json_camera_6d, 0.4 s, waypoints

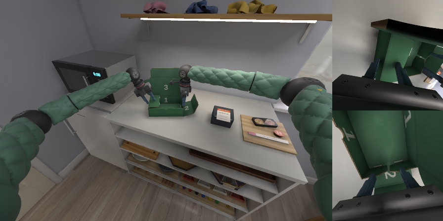R 117 -66 859, 0 78 62, 0 -62 78, 67. L -108 -69 855, 44 70 56, 90 -35 -26, 45. Base. Head 0 38. Camera 561, 0 -78 -62
{"right": {"position": [0.117, -0.066, 0.859], "rotation": [-1.000, -0.002, -0.002, 0.000, -0.624, 0.782], "gripper": 0.067}, "left": {"position": [-0.108, -0.069, 0.855], "rotation": [-0.014, -0.617, 0.787, 0.898, -0.355, -0.262], "gripper": 0.045}, "base": [0.000, 0.000, 0.000], "head": [0.000, 0.662]}

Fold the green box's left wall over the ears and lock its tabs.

{"right": {"position": [0.118, -0.059, 0.864], "rotation": [-1.000, -0.002, -0.002, 0.000, -0.623, 0.782], "gripper": 0.068}, "left": {"position": [-0.099, -0.052, 0.870], "rotation": [-0.015, -0.620, 0.785, 0.992, -0.109, -0.067], "gripper": 0.042}, "base": [0.000, 0.000, 0.000], "head": [-0.001, 0.665]}
